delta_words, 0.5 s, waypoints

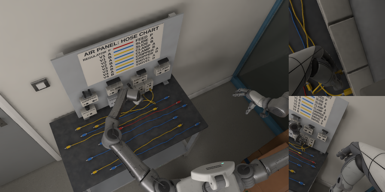R 578 1202 653, -27 96 12, -42 -23 88, 104, tips 9 -10 133, 25 112 135, 6 113 135, -11 113 131. L 29 1538 904, 59 47 66, 42 -87 25, 0, tips 18 -41 122, 19 -62 123, 7 -48 68, -11 -47 61. Base. Camera 1598, 2 87 50, 100 -2 0

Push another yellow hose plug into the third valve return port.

R right 0i500500500m500500500r500500500 L left 5 down 1 away 10 tipaway 0t504470483i507529480m500500500r500499499 B500500500
